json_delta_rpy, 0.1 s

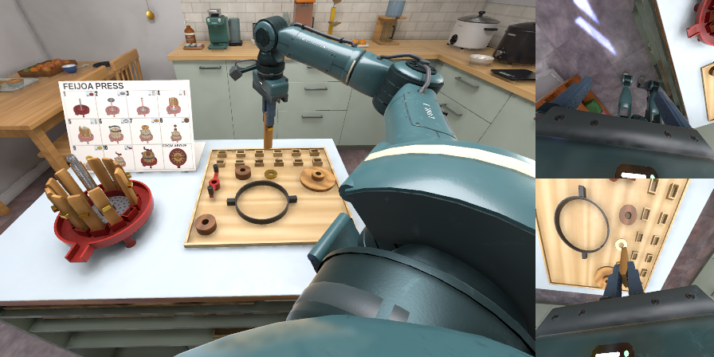R 465 -519 215, 6 -3 -100, 92 -39 7, 11. L 413 225 342, 0 0 -100, 0 -100 0, 110. Base. Head -50 41. Camera 84 -64 511, 49 -58 -66, -76 -65 0

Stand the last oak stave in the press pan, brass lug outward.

{"right": {"position": {"x": 7.2, "y": 24.2, "z": 7.6}, "rotation": {"roll": -0.1, "pitch": 0.4, "yaw": 3.1}, "grip": 0.06}}
